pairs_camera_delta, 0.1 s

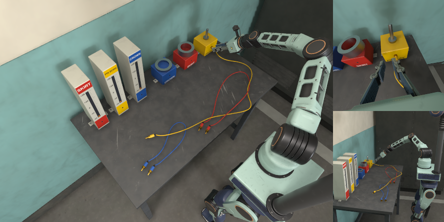R 309 -386 1355, -52 -9 85, 70 -61 37, 26. Base. Camera 1054, -1 -53 -85

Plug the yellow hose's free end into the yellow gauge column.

position x=-24 y=+36 z=-37 rotation rx=-0.1 ry=-3.7 rz=-5.1 | base forward=+0 left=+0 turn_left=+0.0
